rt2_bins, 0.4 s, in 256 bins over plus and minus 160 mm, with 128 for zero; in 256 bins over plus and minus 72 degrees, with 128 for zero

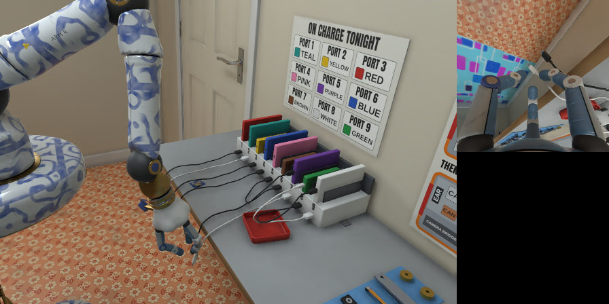R 416 -192 763, 32 -10 -94, 95 2 32, 26, tips 0 -21 146, 18 10 147, -18 10 146. Base. Camera 198 -784 1367, 42 77 -47, 89 -46 4

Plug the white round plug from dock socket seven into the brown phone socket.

0 130 130 119 125 128 122 209 128 128 128 128 128 128 128 128 128 128 128 128
